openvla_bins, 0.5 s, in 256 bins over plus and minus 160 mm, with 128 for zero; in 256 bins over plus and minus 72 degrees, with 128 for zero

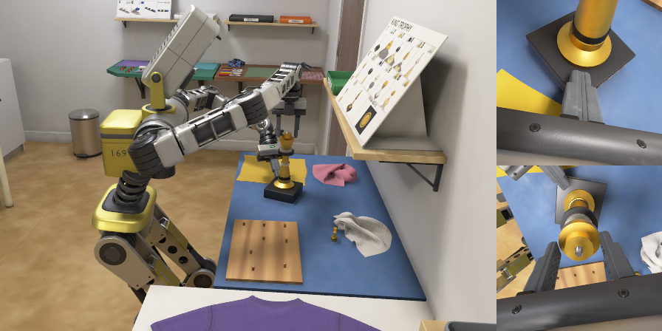R 132 -109 1527, -2 92 40, 100 4 -2, 47. L 109 35 1655, 23 88 -41, -95 11 -29, 0. Base. Camera 751, 2 -91 -41

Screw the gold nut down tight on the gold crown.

128 128 129 127 128 129 95 128 128 128 128 128 128 10 128 128 128
